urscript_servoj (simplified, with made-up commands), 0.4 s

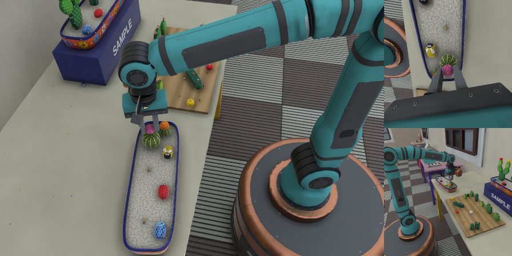R joints -13 -3 111 0 73 84, 593 124 887, -1 0 -100, 95 32 -1, 25. Camera 375 655 1583, 11 -61 -78, -98 -18 0
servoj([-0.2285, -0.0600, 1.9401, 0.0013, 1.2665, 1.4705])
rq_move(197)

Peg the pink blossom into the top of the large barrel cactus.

servoj([-0.2308, -0.0602, 1.9568, -0.0090, 1.2404, 1.4760])
rq_move(254)
